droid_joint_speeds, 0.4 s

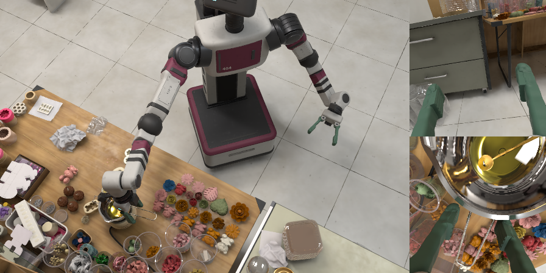R joints 56 50 39 43 -97 -78, 540 -524 618, 21 9 -97, -84 53 -13, 52. L joints -11 29 59 -42 69 -123, 371 307 459, 71 -70 -7, -70 -71 9, 100. Torso joints 404. Camera 1061 -321 2018, -47 8 -88, 26 97 -5

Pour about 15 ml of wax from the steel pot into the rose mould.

[-0.01, 0.00, 0.02, 0.01, 0.00, 0.01, 0.83, 0.00, 0.00, 0.00, 0.00, 0.00, 0.00, 0.00, 0.000]
